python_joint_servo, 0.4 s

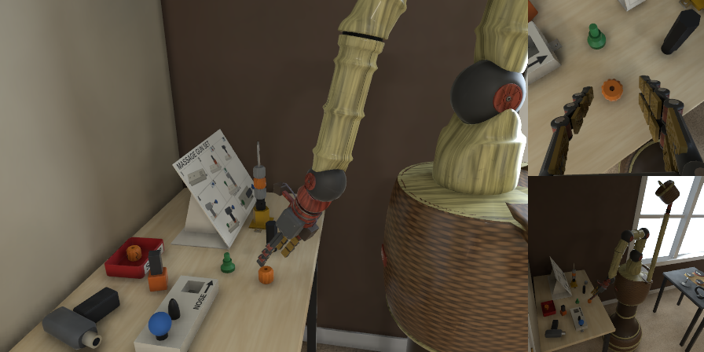R joints -15 -11 86 92 -111 27 -23, 464 -7 850, 45 -32 -83, -57 -82 1, 66. Torso joints 309. Base. Camera 340 821 1370, 16 -92 -35, -99 -15 -4
arm.servo_j([-0.260, -0.188, 1.507, 1.599, -1.930, 0.474, -0.393])
arm.gripper.move(0.066)
torso.move(0.309)
base.move(0.000, 0.000, 0.000)

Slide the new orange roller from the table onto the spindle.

arm.servo_j([-0.257, -0.181, 1.505, 1.592, -1.929, 0.473, -0.397])
